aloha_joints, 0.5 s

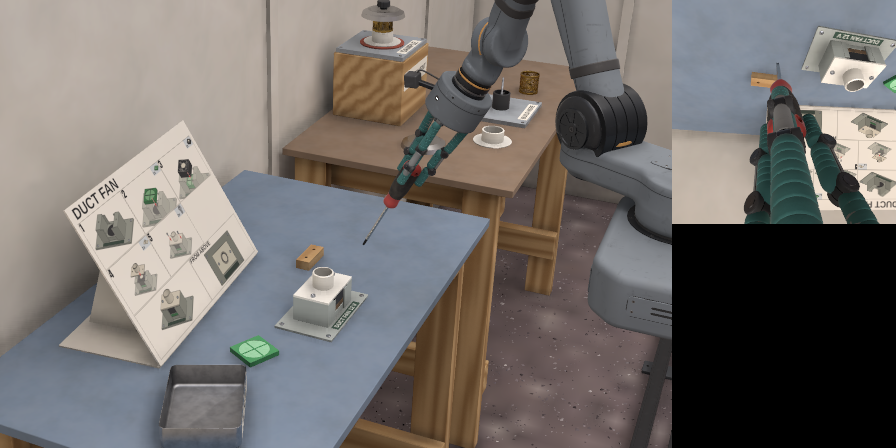R joints 25 11 19 139 88 20 -3, 543 -200 1050, 47 3 -88, -70 61 -36, 31. Torso joints 875. Base. Camera 2 1384 1792, 35 -82 -45, -91 -40 2
[0.432, 0.188, 0.328, 2.432, 1.534, 0.350, -0.047, 0.24, 0.875, 0.000, 0.000, 0.000]

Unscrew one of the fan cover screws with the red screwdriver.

[0.312, 0.164, 0.325, 2.224, 0.507, 0.382, 1.216, 0.00, 0.875, 0.000, 0.000, 0.000]
